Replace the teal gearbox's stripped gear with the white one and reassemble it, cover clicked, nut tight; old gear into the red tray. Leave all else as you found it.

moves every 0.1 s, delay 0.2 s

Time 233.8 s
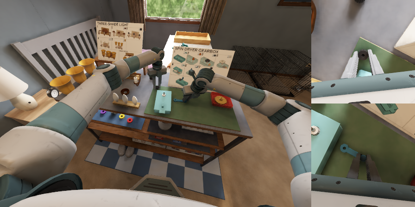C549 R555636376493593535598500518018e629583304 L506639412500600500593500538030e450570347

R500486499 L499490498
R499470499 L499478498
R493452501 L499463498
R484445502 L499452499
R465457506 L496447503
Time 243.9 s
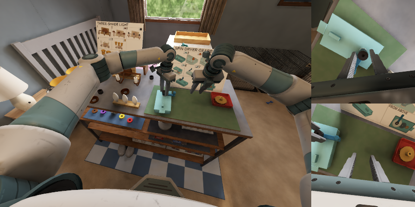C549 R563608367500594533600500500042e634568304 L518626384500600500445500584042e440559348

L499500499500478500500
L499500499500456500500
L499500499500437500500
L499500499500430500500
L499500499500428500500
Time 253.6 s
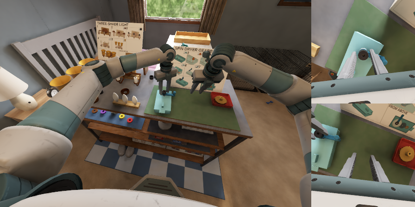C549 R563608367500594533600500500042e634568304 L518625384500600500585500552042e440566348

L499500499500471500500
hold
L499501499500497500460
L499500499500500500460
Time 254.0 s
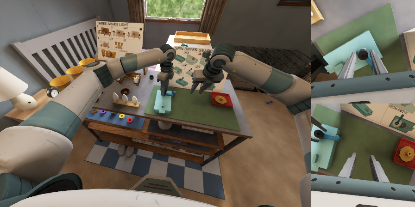C549 R563608367500594533600500500042e634568304 L518625384500600500547500589042e441567348

L499500499500500500460
hold
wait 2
L499501499500523500500
L499502499500545500500
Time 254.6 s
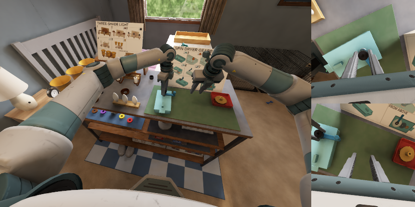C549 R563608367500594533600500500042e634568304 L518625384500600500545500589030e441567348

L499502499500564500500
L499503499500570500500
L499503499500572500500
L499503499500573500500
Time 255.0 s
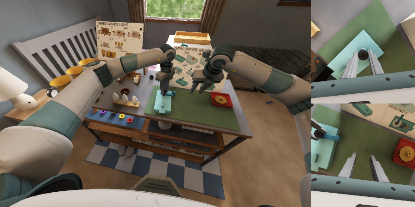C549 R563608367500594533600500500042e634568304 L518625384500600500574500567030e441566348

L499503499500573500500
L499503498500573500500
L499503498500573500500
L499503498500573500500
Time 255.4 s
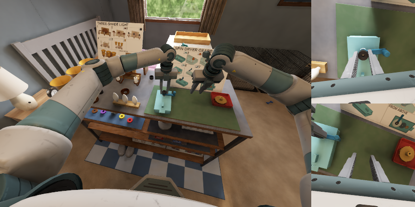C549 R563608367500594533600500500042e634568304 L518625384500600500600500493030e441564348

L499503499500573500500
L499503499500573500500
L499503499500573500500
L498503499500573500500
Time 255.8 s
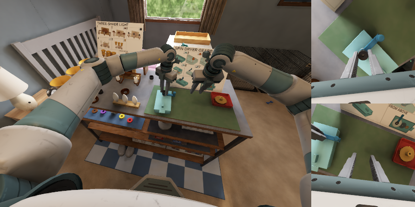C549 R563608367500594533600500500042e634568304 L518625384500600500564500423030e440563348

L498503499500573500500
L498503499500573500500
L498503499500573500500
L499503499500573500500
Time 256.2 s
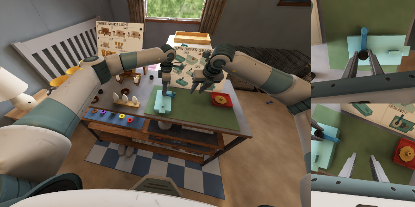C549 R563608367500594533600500500042e634568304 L518625384500600500489500401030e440561349

L499503499500573500500
L499503499500573500500
L499503499500573500500
L499503499500573500500
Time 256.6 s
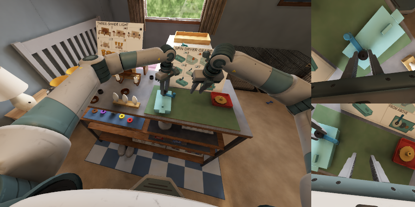C549 R563608367500594533600500500042e634568304 L518625384500600500420500439030e440560349

L499503499500573500500
L499503499500573500500
L499503499500573500500
L499503499500569500500
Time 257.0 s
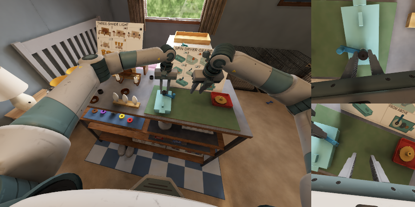C549 R563608367500594533600500500042e634568304 L518625384500600500401500516030e440560349

L499503499500551500500
L499503499500529500512
hold
hold
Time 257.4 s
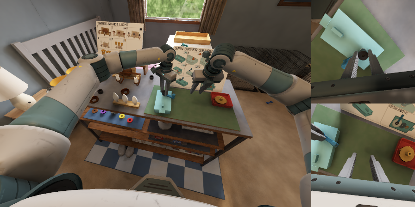C549 R563608367500594533600500500042e634568304 L518626384500600500438500579030e440559349

hold
hold
hold
L499500499500478500500
L499500499500455500500
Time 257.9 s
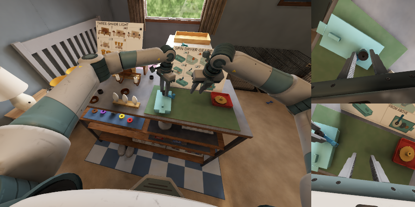C549 R563608367500594533600500500042e634568304 L518626384500600500447500585042e440559349

L499500499500437500500
L499500499500430500500
L499500499500428500500
L499500499500427500500
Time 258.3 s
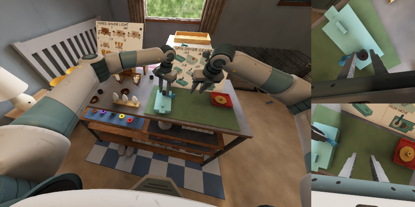C549 R563608367500594533600500500042e634568304 L518626384500600500415500552042e440559349

L500500499500427500500
L500500499500427500500
L499500499500427500500
L499500499500427500500
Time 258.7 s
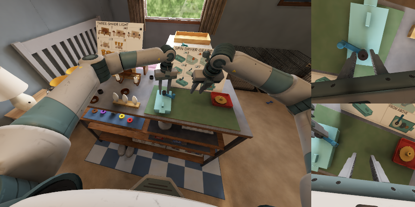C549 R563608367500594533600500500042e634568304 L518626384500600500403500475042e440560348

L499500499500427500500
L499500499500427500500
L499500499500427500500
L499500499501427500500
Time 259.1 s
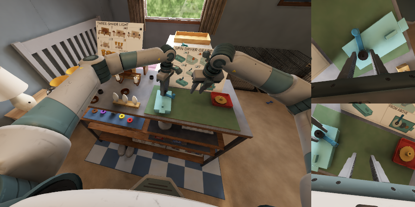C549 R563608367500594533600500500042e634568304 L518626384500600500452500412042e440561348

L499500499501427500500
L499500499501427500500
L499500499500427500500
L499501499500427500500e502507499
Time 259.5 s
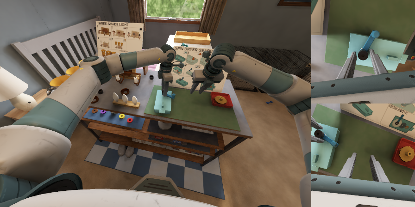C549 R563608367500594533600500500042e634568304 L518626384500600500530500405042e440562348

L499501499500427500500
L499501499500427500500
L499500499500427500500
L499500499500427500500
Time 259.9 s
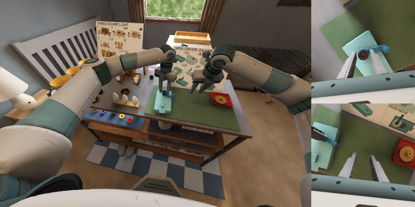C549 R563608367500594533600500500042e634568304 L518626384500600500590500456042e440563348

L499500499500427500500
L499500499501427500500
L499500499500427500500
L499500499500431500500
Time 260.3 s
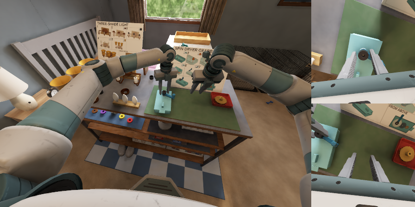C549 R563608367500594533600500500042e634568304 L518626384500600500594500534042e440565348

L499500499500449500500
hold
hold
L499501499500497500460
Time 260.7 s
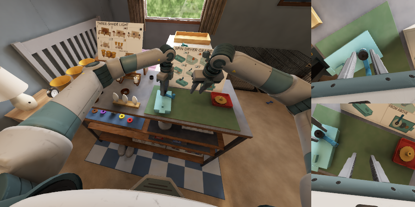C549 R563608367500594533600500500042e634568304 L518626384500600500550500587042e440567348

L499501499500499500460
L499501499500500500490
L499501499500500500490
L499501499500500500490
hold
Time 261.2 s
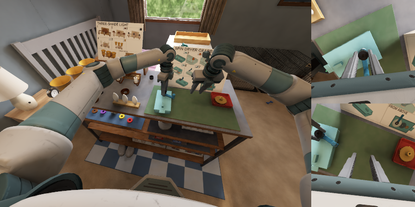C549 R563608367500594533600500500042e634568304 L518626384500600500545500589030e440567348

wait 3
L499501499500523500500
L499502499500545500500
L499503499500564500500
L499503499500570500500
L499503498500572500500
L499503498500573500500
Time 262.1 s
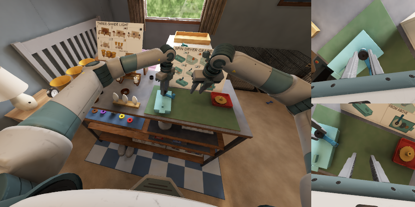C549 R563608367500594533600500500042e634568304 L518626384500600500574500567030e440566348

L499503498500573500500
L499503498500573500500
L499503498500573500500
L499503498500573500500
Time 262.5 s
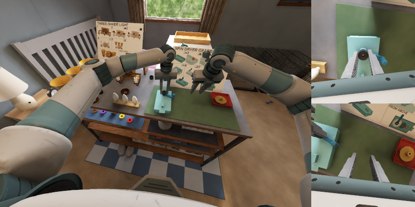C549 R563608367500594533600500500042e634568304 L518626384500600500600500494030e440564348

L499503498500574500500
L499503499500574500500
L498503499500574500500
L498503499500573500500
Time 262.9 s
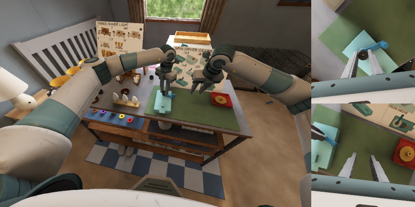C549 R563608367500594533600500500042e634568304 L518626384500600500565500424030e440563348

L498503499500573500500
L498503499500573500500
L498503499500573500500
L498503499500573500500
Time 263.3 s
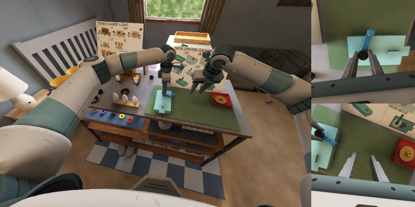C548 R563608367500594533600500500042e634568304 L518626384500600500489500401030e440562349

L499503499500573500500
L499503499500573500500
L499503499500574500500
L499503499500574500500
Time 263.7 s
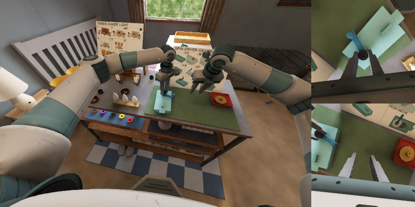C548 R563608367500594533600500500042e634568304 L518626384500600500421500439030e440560349

L499503499500574500500
L499503499500573500500
L499503499500573500500
L499503499500569500500
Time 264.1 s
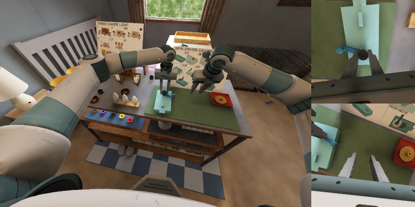C548 R563608367500594533600500500042e634568304 L518626384500600500401500516030e440560349

L499503499500551500500
L499503499500529500512
hold
hold
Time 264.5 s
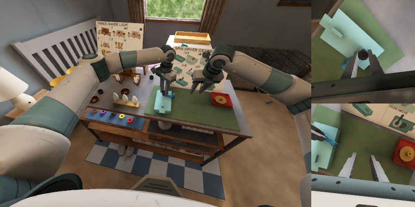C549 R563608367500594533600500500042e634568304 L518626384500600500438500579030e440559349

hold
hold
L499500499
hold
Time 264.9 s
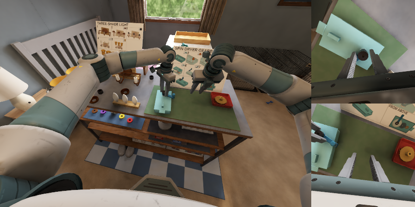C549 R563608367500594533600500500042e634568304 L518627384500600500447500585042e440559348

hold
hold
L499500499500478500500
L499500499500455500500
L499500499500436500500
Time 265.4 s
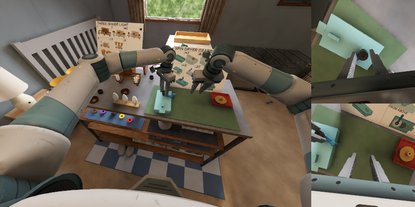C549 R563608367500594533600500500042e634568304 L518626384500600500446500584042e440559348

L499500499500428500500
L499500499500426500500
L499500499500426500500
L500500499500426500500
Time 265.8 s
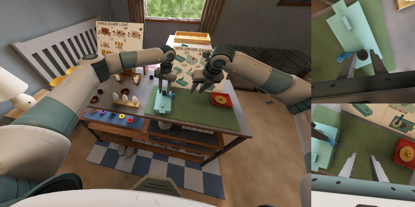C549 R563608367500594533600500500042e634568304 L517626384500600500406500533042e440559349

L500500499500426500500
L500500499500426500500
L499500499500426500500
L499500499501426500500
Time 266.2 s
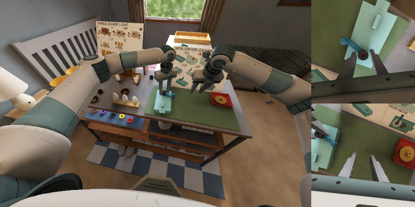C549 R563608367500594533600500500042e634568304 L518626384500600500412500453042e440560349

L498500499501426500500
L499500499501425500500
L499500499500425500500
L499500499500426499500
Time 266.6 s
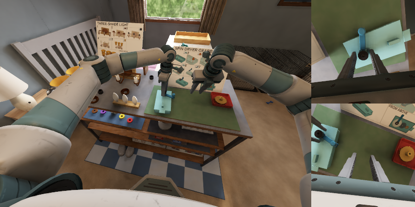C549 R563608367500594533600500500042e634568304 L518626384500600500474500404042e440561348

L499500499500426499500
L499500499500426500500
L499500498500426500500
L499500498500426500500e504507500
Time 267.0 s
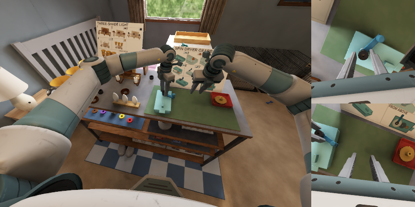C549 R563608367500594533600500500042e634568304 L518626384500600500553500415042e440562348

L499500498500426500500
L499500499500425500500
L499500500500425500500
L499500499500426500500
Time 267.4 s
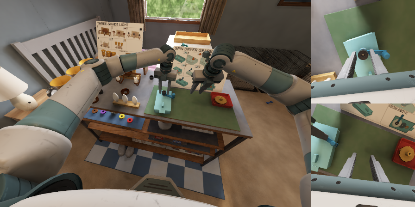C549 R563608367500594533600500500042e634568304 L518626384500600500598500481042e440564348

L499500499500426501500
L499500499500426501500
L499500499500426500500
L500500499500426500500
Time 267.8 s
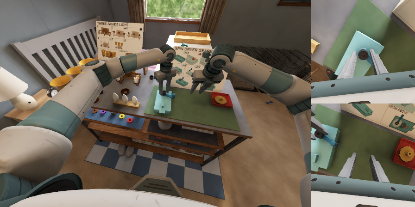C549 R563608367500594533600500500042e634568304 L517626384500600500581500559042e440566348

L499500499500429500500
L499500499500448500500
hold
hold
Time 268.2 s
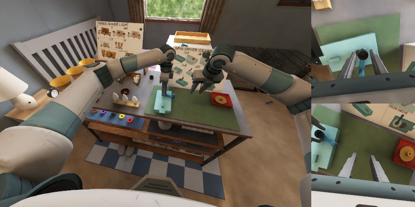C549 R563608367500594533600500500042e634568304 L518626384500600500513500599042e441568348

L499500499500497500460
L499500499500499500460
L499501499500500500469
hold
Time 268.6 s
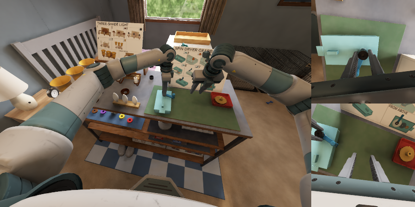C549 R563608367500594533600500500042e634568304 L518625384500600500497500600031e441568348

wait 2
L499501499500523500500
L499502499500546500500
L499503499500565500500
L499503499500572500500
L499503499500575500500
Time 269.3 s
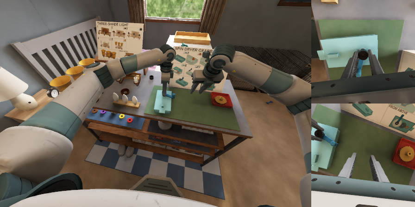C549 R563608367500594533600500500042e634568304 L518625384500600500516500599031e441568348

L499503499500575500500
L499503499500575500500
L499503498500575500500
L499503498500576500500
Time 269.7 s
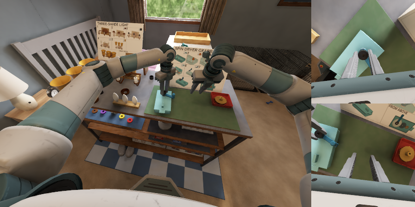C549 R563608367500594533600500500042e634568304 L518626384500600500582500557031e440566348

L499503498500576500500
L499503498500576500500
L499503498500575500500
L499504498500575500500
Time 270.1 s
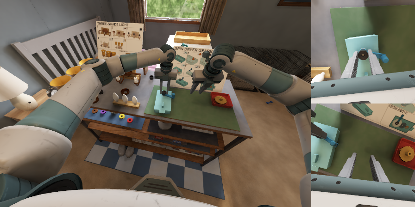C549 R563608367500594533600500500042e634568304 L518626384500600500598500478031e440564348

L499505499500575500500
L499506499500575500500
L498507499500575500500
L498507499500575500500
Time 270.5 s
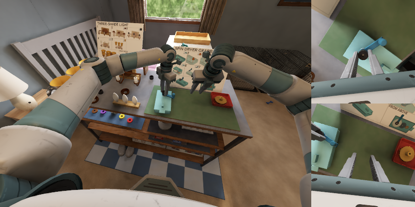C549 R563608367500594533600500500042e634568304 L518626384500600500550500413031e440562349

L498508499500575500500
L498509499500574500500
L498509499500574500500
L499509499500575500500
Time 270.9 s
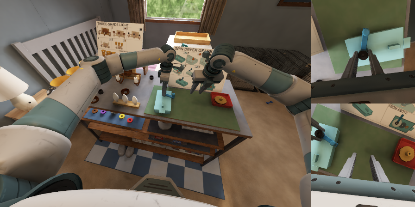C548 R563608368500594533600500500042e634568305 L518626384500600500470500405031e440561349

L499509499500573500500
L499509499500564500500
L499509499500554500500
L499508499500546500500
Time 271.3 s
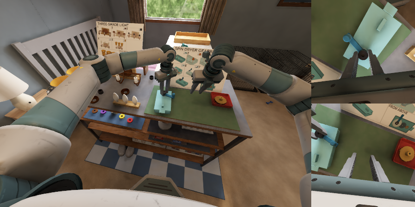C548 R563608368500594533600500500042e634568305 L518626384500600500410500456031e440560349

L499507499500540500500
L499506499500528500500
hold
hold
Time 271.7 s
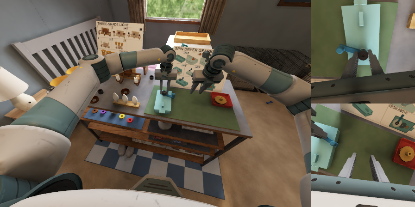C548 R563608368500594533600500500042e634568305 L518626384500600500400500509030e440560349

hold
hold
hold
L499504499500501500500
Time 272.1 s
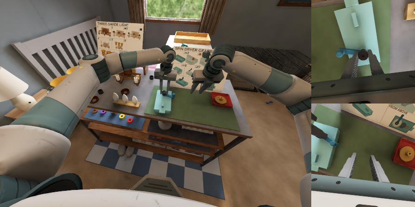C548 R563608368500594533600500500042e634568305 L518626384500600500402500521030e440560349

L499502499500500500500
L499501499
L499501499500499500518
hold
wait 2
